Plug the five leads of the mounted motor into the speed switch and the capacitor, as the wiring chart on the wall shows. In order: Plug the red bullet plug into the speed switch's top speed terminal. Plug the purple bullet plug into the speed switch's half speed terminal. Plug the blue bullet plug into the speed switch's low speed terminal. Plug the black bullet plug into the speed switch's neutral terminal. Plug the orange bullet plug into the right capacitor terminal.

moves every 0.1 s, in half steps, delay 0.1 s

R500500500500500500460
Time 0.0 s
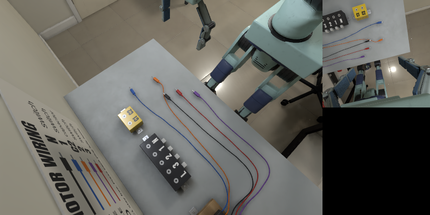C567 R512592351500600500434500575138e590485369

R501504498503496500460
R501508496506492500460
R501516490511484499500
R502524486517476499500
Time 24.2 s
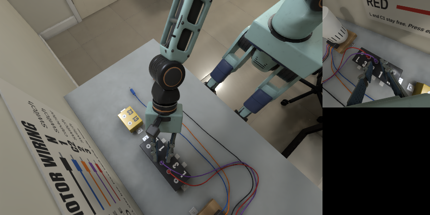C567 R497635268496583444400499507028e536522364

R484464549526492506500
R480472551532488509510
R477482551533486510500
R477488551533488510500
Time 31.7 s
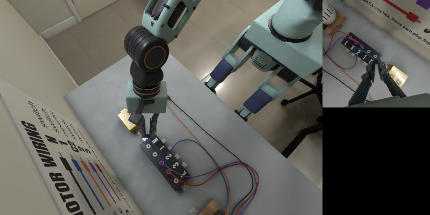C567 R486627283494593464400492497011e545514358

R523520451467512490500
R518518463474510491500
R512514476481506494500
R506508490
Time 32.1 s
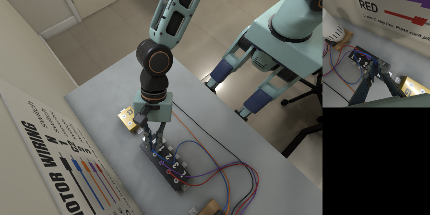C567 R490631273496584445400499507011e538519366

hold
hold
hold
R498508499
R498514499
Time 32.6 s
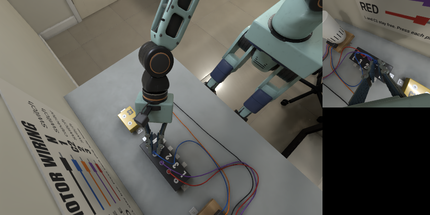C567 R491632273496582443400500507011e537521368

R500518500
R502518501
R502520501
R500518500
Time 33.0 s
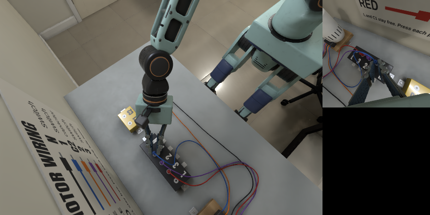C567 R491635273496582443400500507011e535523368

R500520500
R500520500500500500500
R500522500
R500524500
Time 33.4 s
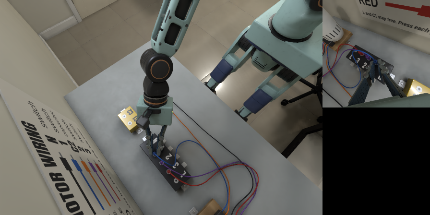C567 R491637272496582442400500507011e534525368

hold
hold
R500506500
R500498500
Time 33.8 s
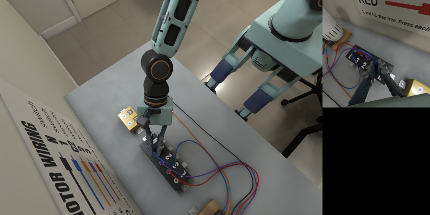C567 R491638272496581442400500507011e533526369

R500496500
hold
hold
R500496500500500500516
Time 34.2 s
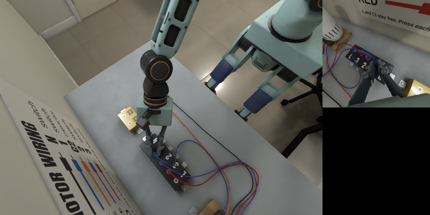C567 R491638272496582443400500507011e534525368

hold
hold
hold
hold
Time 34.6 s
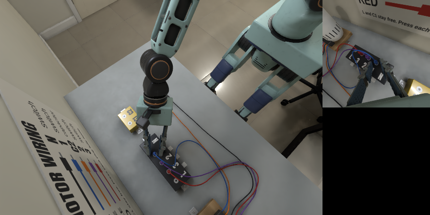C567 R491638272496582443400500507027e534525368

hold
R502496504
R502488510502500501500
R502474523506498502500
R503462534515494505500
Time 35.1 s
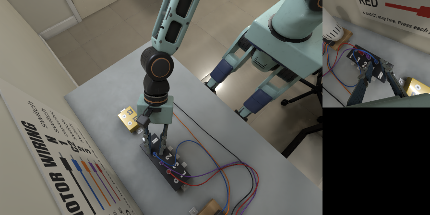C567 R491636274496582444400499507028e535524368

R505462541523490507500
R507470541529488509500
R507478541532486512510
R508484543534484513500
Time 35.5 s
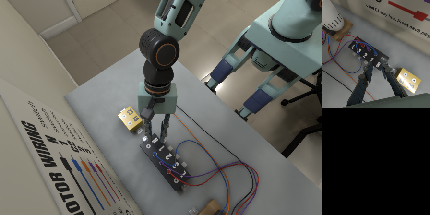C567 R492629283494591458400493498028e543513364

R509490542535486511500
R509494542535486511500
R510496540535486511500
R510500540535486511500
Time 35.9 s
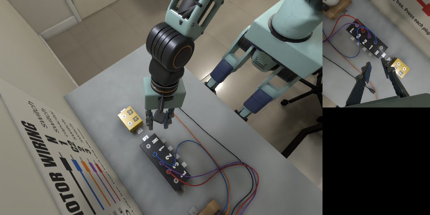C567 R494627292489598481402486484038e553507355

R510502540536486513500
R509504539534486513500
R512506539534486513500
R512508539535486511500
